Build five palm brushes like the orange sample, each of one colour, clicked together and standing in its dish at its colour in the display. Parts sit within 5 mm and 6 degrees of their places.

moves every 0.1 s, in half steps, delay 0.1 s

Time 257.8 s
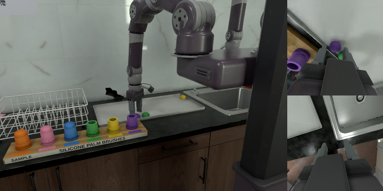C519 R610569507497599512597500525056e615442489 L488608487500600500553500585054e499483470

L501512497
L502504499
L502504499500500500472
hold
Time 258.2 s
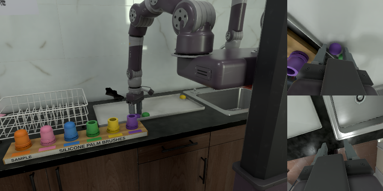C519 R610569507497599512597500525056e615442489 L488611487500600499553500585055e498486470

hold
hold
L502494499
L502478499
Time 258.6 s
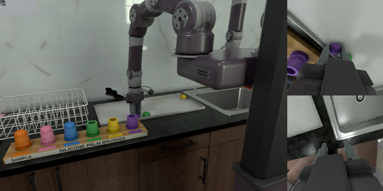C519 R610569507497599512597500525056e615443489 L488611487500600499553501585037e499486470

L501450496
L497426484502502499500
L489422463500506500500
L479436440498512501500
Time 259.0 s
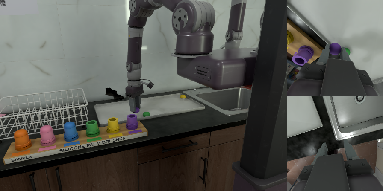C519 R610569507497599512597500525056e615442489 L487599485500600501554499584037e499477468

L471448425498514501500
L468452420499514498500
L469458424499512498500
L476470432498510501500
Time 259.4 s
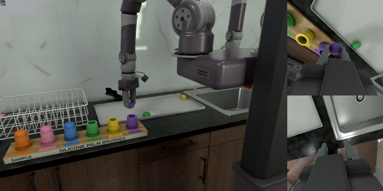C519 R610569507497599512597500525056e615442489 L481588469500600501562499578037e494464457

L483486453
L492504477498502501500
L499512492
L501508497
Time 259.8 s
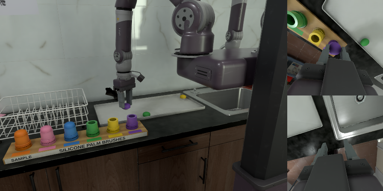C519 R610569507497599512597500525056e615442489 L478587461500600500565500576037e490460450

L502502499
hold
hold
hold
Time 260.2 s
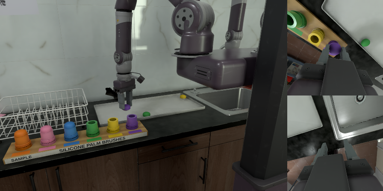C519 R610569507497599512597500525056e615442489 L478587461500600500565500576037e490462450

hold
L509500490
L517502483
L524506479
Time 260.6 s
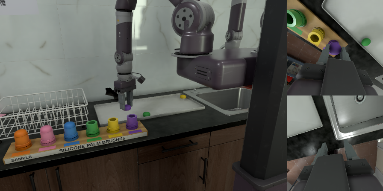C519 R610569507497599512597500525056e615442489 L479588459500600500565500576037e490461450

L526508476
L522512479
L516514486
L508516493
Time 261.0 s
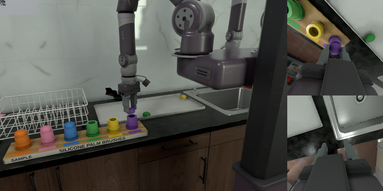C519 R610569507497599512597500525056e615442489 L484591456500600500565500576037e490463450

L503518497
L502518499
L502516499
L502514499
